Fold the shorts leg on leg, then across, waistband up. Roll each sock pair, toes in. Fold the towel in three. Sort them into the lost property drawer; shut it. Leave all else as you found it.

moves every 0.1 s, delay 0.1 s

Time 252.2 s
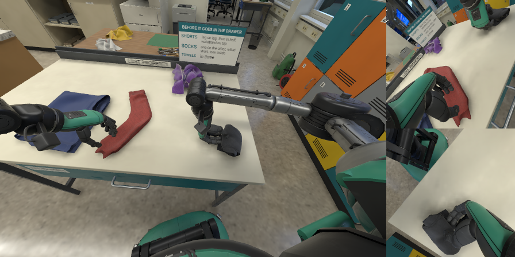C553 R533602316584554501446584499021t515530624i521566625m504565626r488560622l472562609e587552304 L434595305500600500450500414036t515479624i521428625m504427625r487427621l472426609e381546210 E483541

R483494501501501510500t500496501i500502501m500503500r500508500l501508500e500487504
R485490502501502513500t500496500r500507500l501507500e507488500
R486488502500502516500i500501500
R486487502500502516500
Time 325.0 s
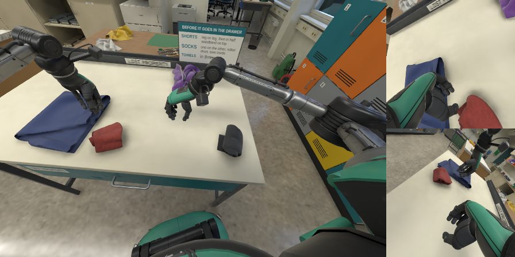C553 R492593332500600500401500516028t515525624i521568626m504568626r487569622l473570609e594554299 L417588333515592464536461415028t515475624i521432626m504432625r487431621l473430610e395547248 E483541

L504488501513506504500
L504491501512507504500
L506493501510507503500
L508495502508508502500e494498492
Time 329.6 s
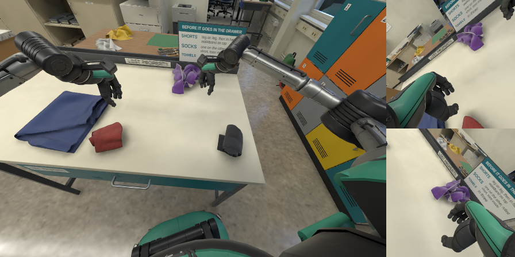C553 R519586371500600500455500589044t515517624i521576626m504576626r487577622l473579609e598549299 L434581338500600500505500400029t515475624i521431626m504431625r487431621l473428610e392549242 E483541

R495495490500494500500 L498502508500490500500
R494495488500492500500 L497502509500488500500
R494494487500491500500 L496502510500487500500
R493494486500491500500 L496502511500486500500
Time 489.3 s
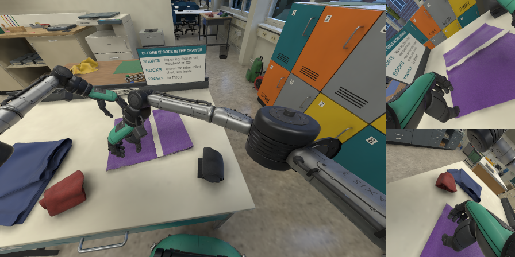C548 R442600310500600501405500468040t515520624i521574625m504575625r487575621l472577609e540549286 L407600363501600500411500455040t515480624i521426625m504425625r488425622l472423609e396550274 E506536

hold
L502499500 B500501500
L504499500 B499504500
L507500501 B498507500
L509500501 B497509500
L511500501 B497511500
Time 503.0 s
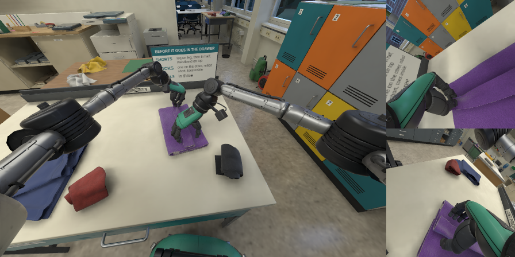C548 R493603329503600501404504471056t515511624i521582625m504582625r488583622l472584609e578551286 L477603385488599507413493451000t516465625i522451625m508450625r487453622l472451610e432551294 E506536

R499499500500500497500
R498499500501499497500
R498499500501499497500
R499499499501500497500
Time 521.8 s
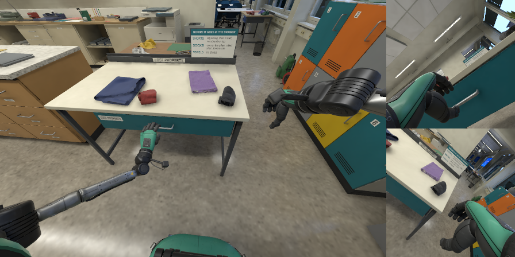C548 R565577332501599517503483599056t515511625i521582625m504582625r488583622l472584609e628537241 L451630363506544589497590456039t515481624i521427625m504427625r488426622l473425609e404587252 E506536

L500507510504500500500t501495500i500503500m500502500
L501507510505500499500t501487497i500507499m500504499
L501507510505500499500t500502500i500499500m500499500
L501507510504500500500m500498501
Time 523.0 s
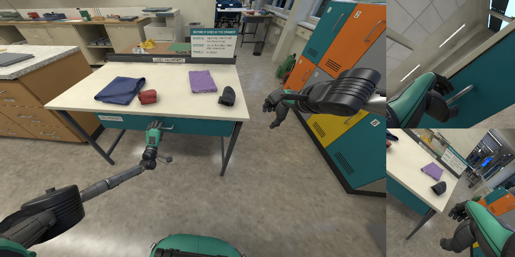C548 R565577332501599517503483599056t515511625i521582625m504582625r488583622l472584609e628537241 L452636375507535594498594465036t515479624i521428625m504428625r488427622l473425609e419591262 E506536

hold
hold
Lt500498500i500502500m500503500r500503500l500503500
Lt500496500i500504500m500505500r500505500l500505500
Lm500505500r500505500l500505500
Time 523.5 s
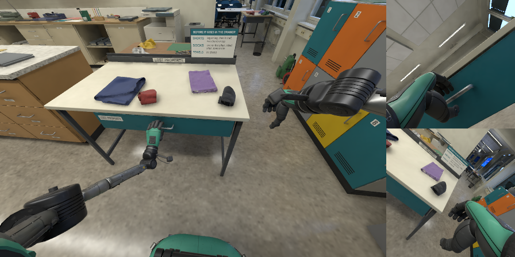C548 R565577332501599517503483599056t515511625i521582625m504582625r488583622l472584609e628537241 L452636375507535593498594465035t515479624i521428625m504428625r488427622l473426609e420591262 E506536

Lt500497501i500504501m500505500r500505500l500505500
Lt500497501i500504501m500505500r500505500l500505500
Lt500496500i500505500m500505500r500505500l500505500
Lt500494500i500507500m500505500r500505500l500504500
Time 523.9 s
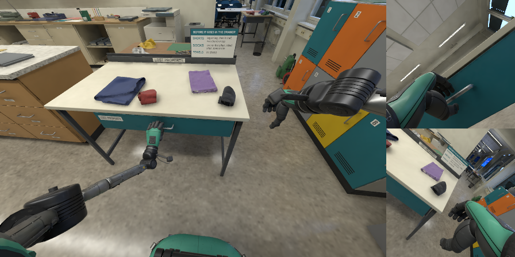C548 R565577332501599517503483599056t515511625i521582625m504582625r488583622l472584609e628537241 L452636375507535593498594465025t515474625i521433626m504435625r488434622l473432609e420591262 E506536

Lt500494500i500507500m500505500r500505500l500504500
Lt500495500i500507500m500505500r500505500l500504500
Lt500495500i500507500m500505500r500505500l500504500
Lt500495500i500507500m500506500r500505500l500504500
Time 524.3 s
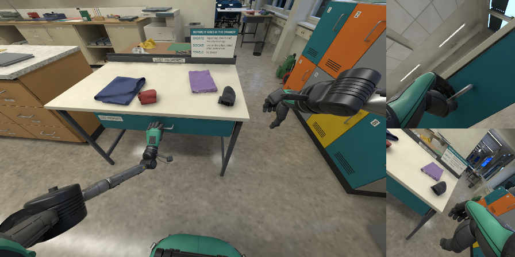C548 R565577332501599517503483599056t515511625i521582625m504582625r488583622l472584609e628537241 L452636375507535593498594465010t515467625i521443626m504442626r488441622l472439609e419591262 E506536

Li500506499m500506500r500505500l500504500
Lt500495498m500501499r500507500l500506500
Lt501482493i499510495m500503497r500507499l500508500
Lt503469485i498516492m500506495r500505498
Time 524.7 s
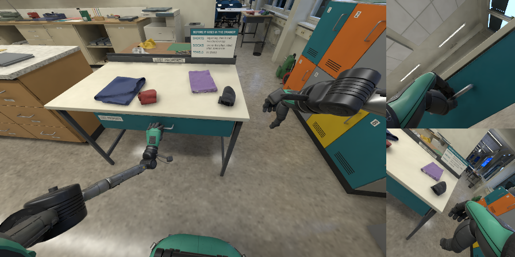C548 R565577332501599517503483599056t515511625i521582625m504582625r488583622l472584609e628537241 L452636375507535593497594465003t515465625i521448626m504447625r487447623l472445609e420591263 E506536

Lt505463481i498519491m501508496r501507496
Lt505465482r501508496l501501500
Li501518491r501507497l501502499
hold
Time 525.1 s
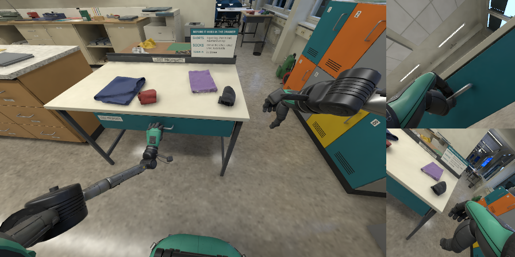C548 R565577332501599517503483599056t515511625i521582625m504582625r488583622l472584609e628537241 L452637375507535593497594465000t516462624i521450625m505449624r487448622l472449609e420591262 E506536

Lt504466482r502507497
Li498517492m499505497
hold
hold
Li500519490m501506496r501506497
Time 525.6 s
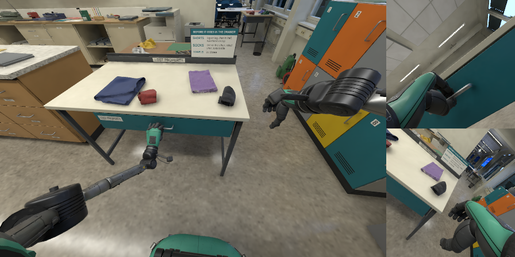C548 R565577332501599517503483599056t515511625i521582625m504582625r488583622l472584609e628537241 L452637375507535593497594465000t515462623i519450625m504449624r487448622l472449609e420591262 E506536

L499497496
L499498493
L499498490
L499498488
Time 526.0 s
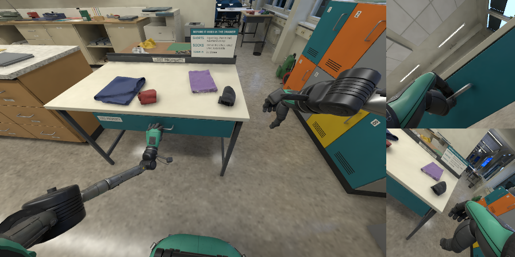C548 R565577332501599517503483599056t515511625i521582625m504582625r488583622l472584609e628537241 L452637373506535593497594465000t515462623i520450625m505449623r487448622l472449609e418591261 E506536

L499498486
L498498483
L498498481
L498498479
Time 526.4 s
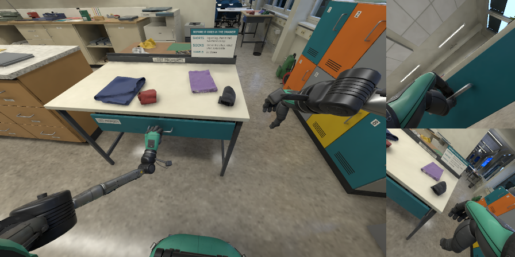C548 R565577332501599517503483599056t515511625i521582625m504582625r488583622l472584609e628537241 L451637367506535593497594465000t515462623i520450625m505449623r487448622l472449609e414591257 E506536

L498498479
L499498479
L499498479
L499498479
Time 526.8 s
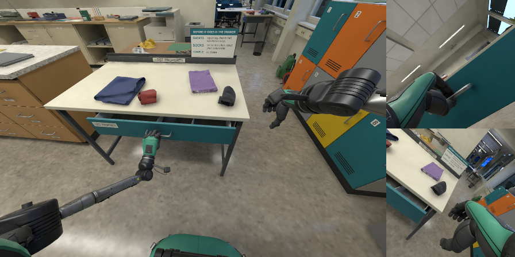C548 R565577332501599517503483599056t515511625i521582625m504582625r488583622l472584609e628537241 L451636359506535593497594465000t515462623i520450624m505449623r487448622l472449609e409591252 E506536

L499498479
L499498479
L499498479
L499499479
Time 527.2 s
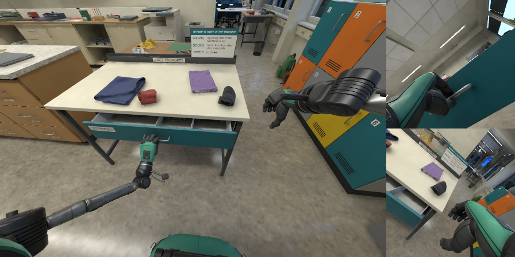C548 R565577332501599517503483599056t515511625i521582625m504582625r488583622l472584609e628537241 L450636351506535593497594465000t515462623i520450624m505449623r487448622l472449609e405590247 E506536

L499499479
L499499479
L499499479
L500499479
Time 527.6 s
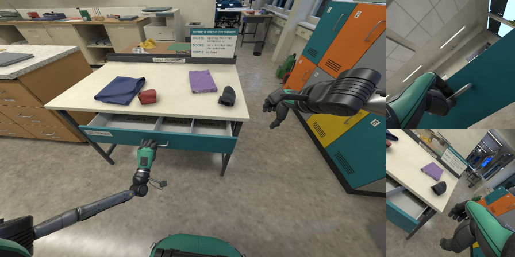C548 R565577332501599517503483599056t515511625i521582625m504582625r488583622l472584609e628537241 L449637344506535594497594465000t515462623i520450624m505449623r487448622l472449609e402589243 E506536

L500499478
L500499478
L500499478
L500499479
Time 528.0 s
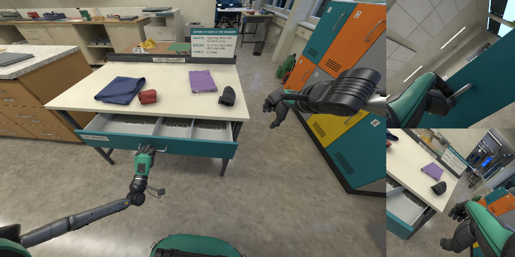C548 R565577332501599517503483599056t515511625i521582625m504582625r488583622l472584609e628537241 L449637336506535594497594465000t515462623i520450624m505449623r487448622l472449609e399587239 E506536

L500499479
L500499479
L500499478
L500499478
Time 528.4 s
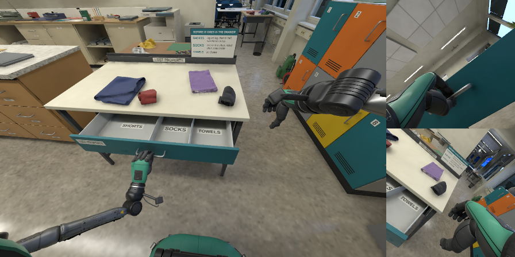C548 R565577332501599517503483599056t515511625i521582625m504582625r488583622l472584609e628537241 L448637329506535594497594465000t515462623i520450624m505449623r487448622l472449609e397586236 E506536

L500499478
L501499479
L501499478
L501499478
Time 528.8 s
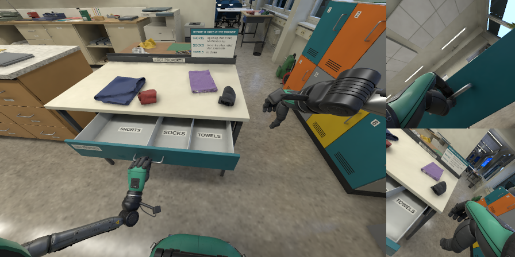C548 R565577332501599517503483599056t515511625i521582625m504582625r488583622l472584609e628537241 L447637321506535594497594465000t515462623i519450624m505449623r487448622l472449609e395584233 E506536

L501499478
L501499481
L501499484
L502499488
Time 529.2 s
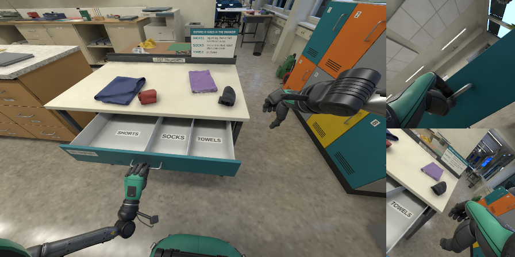C548 R565577332501599517503483599056t515511625i521582625m504582625r488583622l472584609e628537241 L447637313506535594497594465000t515462623i519450624m505449623r487448622l471449609e393583230 E506536

L502499491
L502499493
hold
hold
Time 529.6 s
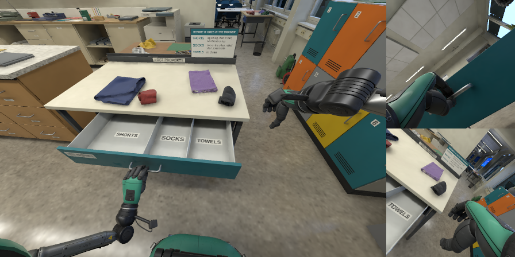C548 R565577332501599517503483599056t515511625i521582625m504582625r488583622l472584609e628537241 L446637311506535594497594465000t515462623i519450624m505449623r487448622l471448609e392582229 E506536

L503499498
hold
L503499497
L503499495
L502499492500501499500
L501499491
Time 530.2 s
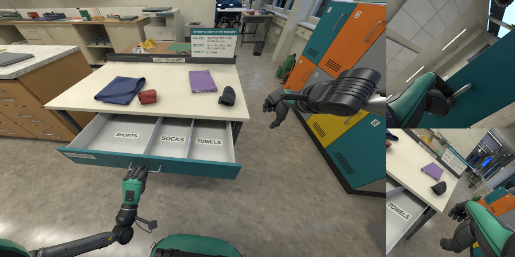C548 R565577332501599517503483599056t515511625i521582625m504582625r488583622l472584609e628537241 L446637310507535594497594466000t515462623i519450624m505449623r487448622l471448609e392582229 E506536

L501499491500501499500
L502499492
L502499492
L501499492500501499500
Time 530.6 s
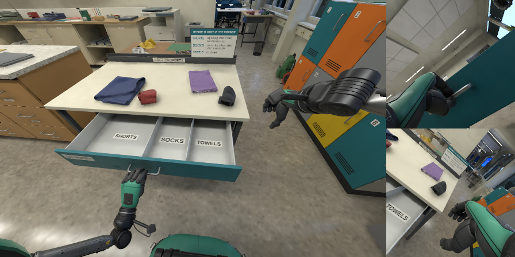C548 R565577332501599517503483599056t515511625i521582625m504582625r488583622l472584609e628537241 L446637307507534594497594466000t515462623i519450624m505449623r487448622l472449609e391581228 E506536

L501499491
L501499491
L501499492
L501499492
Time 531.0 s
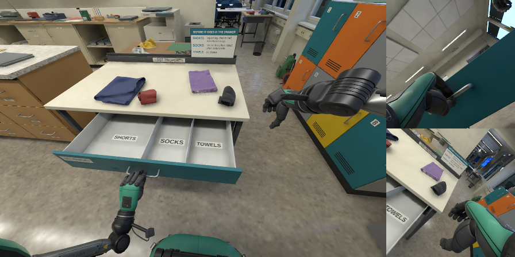C548 R565577332501599517503483599056t515511625i521582625m504582625r488583622l472584609e628537241 L446637305507534594497594466000t515462623i519450625m505449623r487448622l472449609e391581227 E506536

L501499492
L501499491
L501499492
L501499492
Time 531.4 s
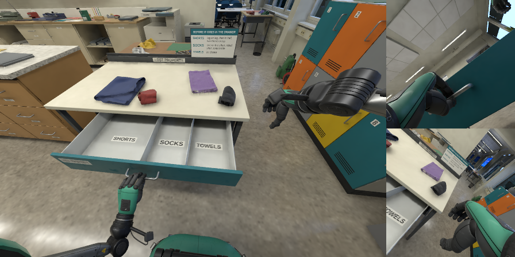C548 R565577332501599517503483599056t515511625i521582625m504582625r488583622l472584609e628537241 L446637302508534594497594466000t515462623i519450625m505449623r487448622l472449609e390580226 E506536

L501499492
L501499492
L501499492
L501499492
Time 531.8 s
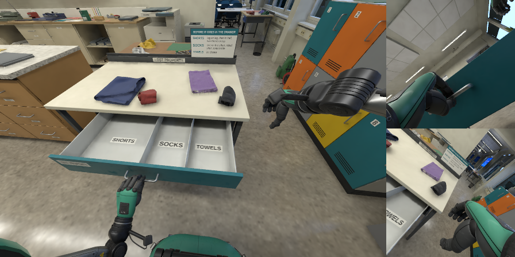C548 R565577332501599517503483599056t515511625i521582625m504582625r488583622l472584609e628537241 L445637300508534594497594466000t515462623i519450625m505449623r487448622l472449609e390580225 E506536

L501499491
L501499491
L501499492
L501499492
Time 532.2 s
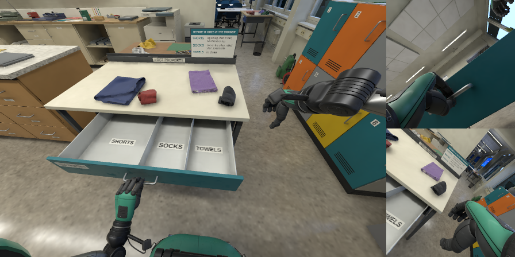C548 R565577332501599517503483599056t515511625i521582625m504582625r488583622l472584609e628537241 L445637297508534594497594466000t515462623i519450625m505449623r487448622l472449609e390579225 E506536

L501499492
L500499492
L500499492
L500499491
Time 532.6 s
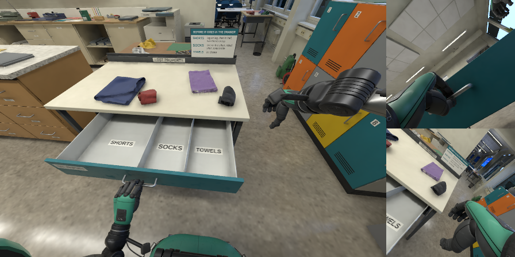C548 R565577332501599517503483599056t515511625i521582625m504582625r488583622l472584609e628537241 L445637295508534594497594466000t515462623i519450625m505449623r487448622l472449609e389579224 E506536

L500499491
L500499492
L500499492
L500499492
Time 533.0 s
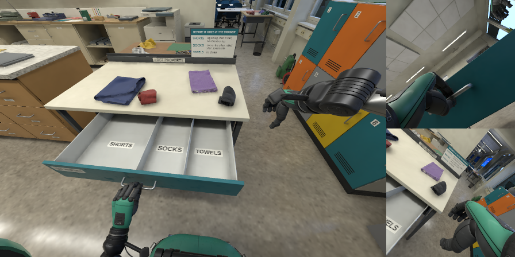C548 R565577332501599517503483599056t515511625i521582625m504582625r488583622l472584609e628537241 L445637292508534594497594466000t515462623i519450625m505449623r487448622l472449609e389579223 E506536

L500499492
L500499492
L500499492
L500499492
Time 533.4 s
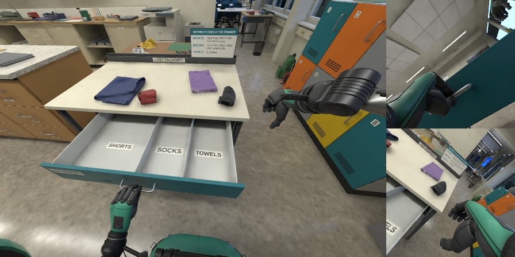C548 R565577332501599517503483599056t515511625i521582625m504582625r488583622l472584609e628537241 L444637290508534594497594466000t515462623i519450625m505449623r487448622l472449609e389578222 E506536

L500499492
L500499492
L500499492
L500499492
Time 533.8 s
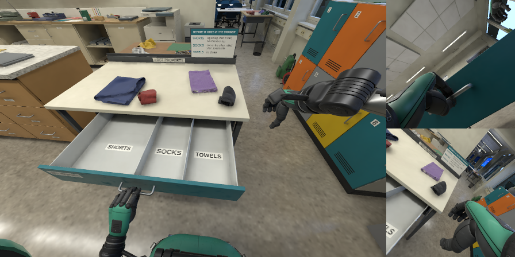C548 R565577332501599517503483599056t515511625i521582625m504582625r488583622l472584609e628537241 L444637287508534594497594466000t515462623i519450625m505449623r487448622l472449609e389578222 E506536

L500499492
L500499492
L500499492
L500499491
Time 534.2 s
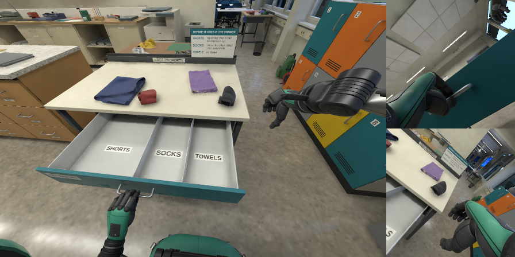C548 R565577332501599517503483599056t515511625i521582625m504582625r488583622l472584609e628537241 L444637285508534594497594466000t515462623i519450625m505449623r487448622l472449609e389578221 E506536

L500499491
L500499492
L500499492
L500499492
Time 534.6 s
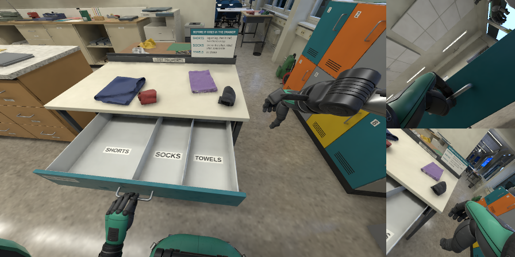C548 R565577332501599517503483599056t515511625i521582625m504582625r488583622l472584609e628537241 L444637282508534594497594466000t515462623i519450625m505449623r487448622l472449609e388577220 E506536

L500499493
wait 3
Lt502482493i500509496m500503499r500503499l501501500
Lt500501500i500501500m500501500r500501500l500500501
Li500499500m500499500r500499500l500499500
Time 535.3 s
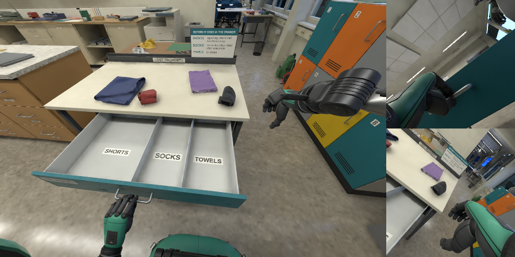C548 R565577332501599517503483599056t515511625i521582625m504582625r488583622l472584609e628537241 L444637281508534594497594466000t515463624i519449625m505449624r487448622l472449609e388577220 E506536

Lt500501500i500499500m500498500r500498499
Lt500500499i500498499m500498499r500497499l501499499
L500500499t500501499i500498499m500497499r500497500l501499499
Lt500508500i500488500m500491501r501488500l500485500
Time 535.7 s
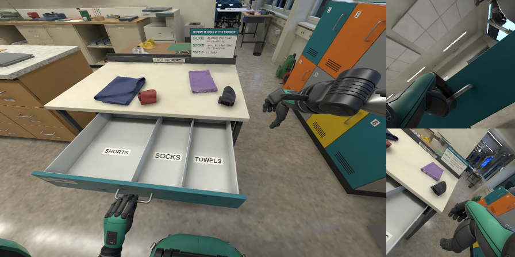C548 R565577332501599517503483599056t515511625i521582625m504582625r488583622l472584609e628537241 L444637281508534594497594466004t515466623i519447624m505446623r487445622l473447608e388577220 E506536

Lt501515500i501482500m500486501r500484500l499484501
Lt501515501i501482501m500485501r501488499l500481501
Lt500508501m499488501r500490500
Ll501493500
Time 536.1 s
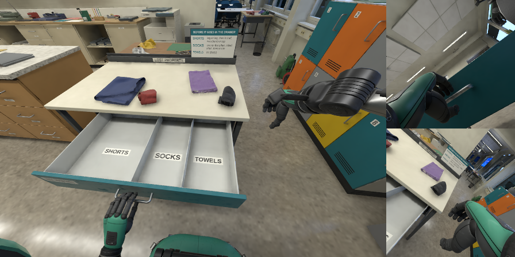C548 R565577332501599517503483599056t515511625i521582625m504582625r488583622l472584609e628537241 L444637280508534594497594466038t515481624i520427625m505429625r488429621l472426610e388577220 E506536

hold
hold
Ll500499500
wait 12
Rt500495500i500506500m500505500r500505500l501506500 L499499493
Rt500489500i500511500m500511500r500511500l501508499 L499497485
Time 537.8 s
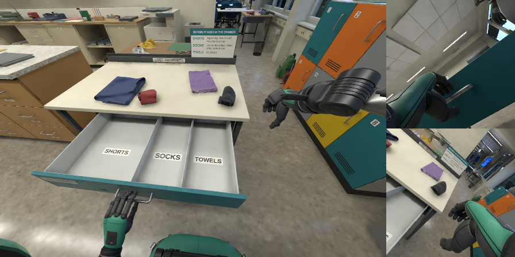C548 R565577332501599517503483599056t515511625i521582625m504583625r488583622l472585609e628537241 L444637280508534594497594466040t515481625i520426625m504426625r488425622l473423610e388577220 E506536

Rt500485500i500514500m500515500r500515499l501510497 L498493477
Rt500483499i500513500m500517500r500513499l500512494 L497489475
Rt500487498i500510500m500513500r500512500 L496481483
R500500500500499500500i500506499r500509500 L495473495500499500500
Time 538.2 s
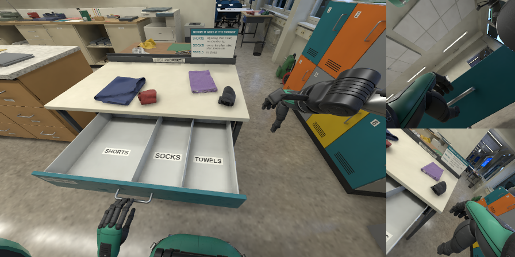C548 R565577332501599517503483599094t515492624i521600626m504602625r488600621l473598606e628537241 L443633271508535593497594466040t515481625i520426625m504426625r488425622l473423610e386573218 E506536

R501500501500498500500i500504499r500505500l499506497 L493464503
R501500501500498500500 L492459505500499500500
R501500502500497500500 L493459506501499500500
R501500502500496500500 L495464509501498500500
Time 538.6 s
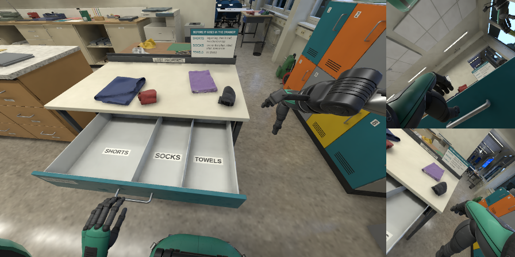C548 R565577333500599517500483599096t515488623i521605625m504606625r488607622l472604602e628537241 L440618272507535593498594465040t515481625i520426625m504426625r488425622l473423610e379560222 E506536

R501500503500495499500 L497470518499498500500
R501500505499493498500 L498474527498498500500
R501500507499492498500 L499477535
R502500507499492499500 L500480539498499500500
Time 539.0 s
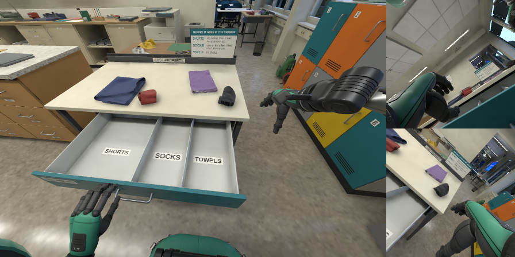C548 R566577334501599516492484598096t515488623i521606624m504606625r488607622l472605602e628537241 L439606280504537593498593463040t515481625i520426625m504426625r488425622l473423610e377551227 E506536

R502501507499491499500 L501483540497498500500
R502501508498491498500 L502485539495498500500
R502501509499490497500 L503487539493498500500
R502500511499489498500 L503488539491498500500
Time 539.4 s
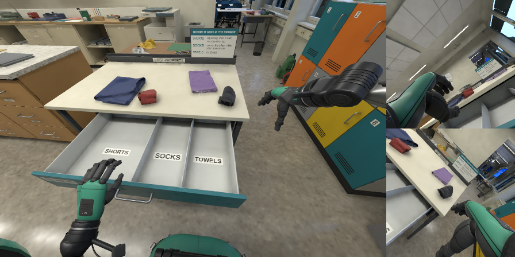C548 R566578338501599514479487597096t515488623i521606624m504606625r488607622l472605602e627537243 L439600297503542591499591458040t515481625i520426625m504426625r488425622l473423610e376544231 E506536

R503501512499489498500 L503489539490498501500
R503501513500489498500 L504490539490498501500
R503501513500489497500 L505491540490497500500
R503501513500489498500 L505491540490497500500
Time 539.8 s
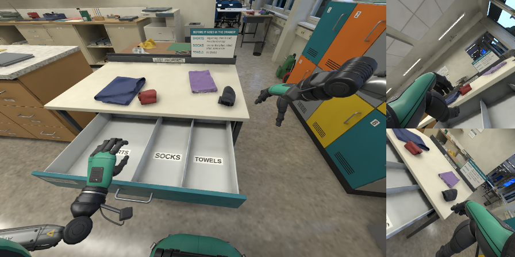C548 R567578342502599513465488593096t515488623i521606624m504606625r488607622l472605602e626537245 L440596311500553585500585447040t515481625i520426625m504426625r488425622l473423610e376541233 E506536

R502501514499489498500 L505492540490498500500
R503502515499488498500 L505492540490498500500
R503502515500488497500 L505492541489498500500
R504502515501488497500 L505492541489498500500
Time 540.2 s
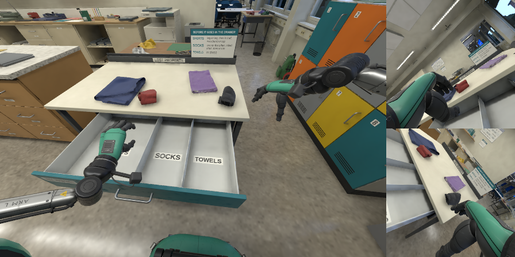C548 R568579349504599513448491585096t515488623i521606624m504606625r488607622l472605602e623538251 L441593329497566575503575434040t515481625i520426625m504426625r488425622l473423610e377547236 E506536

R503502515501488497500e493498513 L506492541488498499500
R503502515501488497500 L507492541488498499500
R503502516501488497500 L508492541488498499500e517528526
R503503516500488497500 L509493541488498499500e520525532
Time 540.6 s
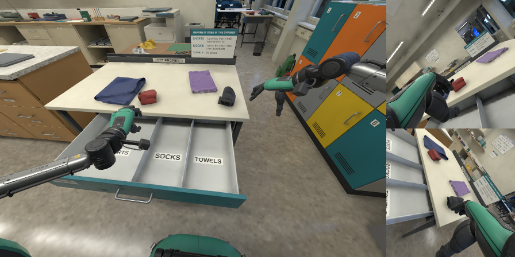C548 R569580355506599515433493574096t515488623i521606624m504606625r488607622l472605602e620538257 L443591346496578562506562422040t515481625i520426625m504426625r488425622l473423610e382560244 E506536

R503502517501488497500 L510493541488498499500
R504503517501487497500 L509495541487498499500
R504503517501487497500 L509496541487498499500
R503502517501487497500 L509497542488498500500
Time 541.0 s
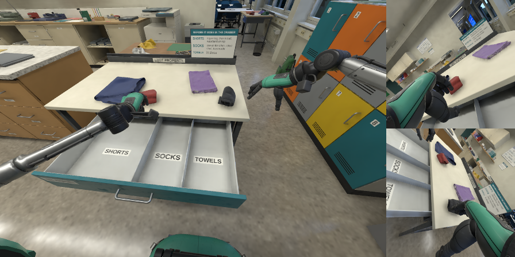C548 R571581361507598517422495563096t515488623i521606624m504606625r488607622l472605602e616539262 L446589360496587549509549413040t515481625i520426625m504426625r488425622l473423610e389566255 E506536

R503502517502487497500 L509499541488498500500
R503502517502487497500 L509499541488498499500
R503502517502487497500 L509499541489498499500
R503502516502487497500 L509499541489498499500
